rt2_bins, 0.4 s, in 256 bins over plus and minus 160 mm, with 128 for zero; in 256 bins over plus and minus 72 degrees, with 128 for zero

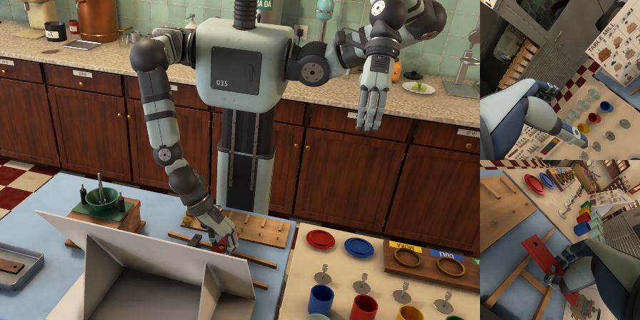R 471 75 57, -1 0 -100, 15 99 -1, 24, tips 14 22 104, 17 59 105, 4 58 105, -11 57 102. L 438 344 445, 0 0 -100, -100 0 0, 81, tips 13 10 103, 18 -89 104, 3 -89 105, -11 -90 102. Base. Camera 1241 282 776, -84 -19 -51, -25 97 6

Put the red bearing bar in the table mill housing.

0 127 76 175 128 128 100 226 128 128 128 128 128 128 128 128 128 128 128 128 128 128 128 128 128 128 0 128 128 128 128 128 128 128 128 128 128 128 128 128 128 128
